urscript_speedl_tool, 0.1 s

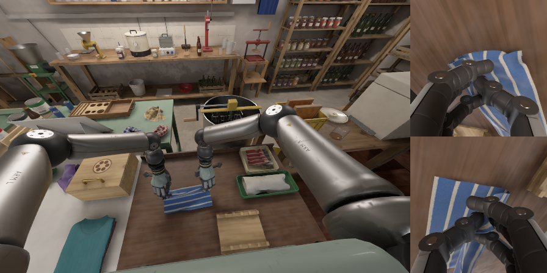R 5 711 300, 2 93 -38, 55 -32 -77, 0, tips 0 -3 143, 23 -4 142, 0 12 150, -23 -4 143. L -199 706 262, 9 92 -37, 35 32 88, 0, tips 0 3 143, 23 7 143, 0 -12 150, -23 6 143. Base. Camera 777, 0 73 69, 100 0 0

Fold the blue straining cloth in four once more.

speedl(in_tool([0.001, -0.008, -0.001, -0.03, -0.02, 0.00]), a=5) # right
rq_move(255) # right
set_thumb([0.000, 0.000, 0.000]) # right
set_index([0.000, 0.000, 0.000]) # right
set_middle([0.000, 0.000, 0.000]) # right
set_ring([0.000, 0.000, 0.000]) # right
speedl(in_tool([0.008, 0.015, 0.003, 0.04, -0.02, 0.00]), a=5) # left
rq_move(255) # left
set_thumb([0.000, 0.000, 0.000]) # left
set_index([0.000, 0.000, 0.000]) # left
set_middle([0.000, 0.000, 0.000]) # left
set_ring([0.000, 0.000, 0.000]) # left
set_base([0.000, 0.000, 0.00])
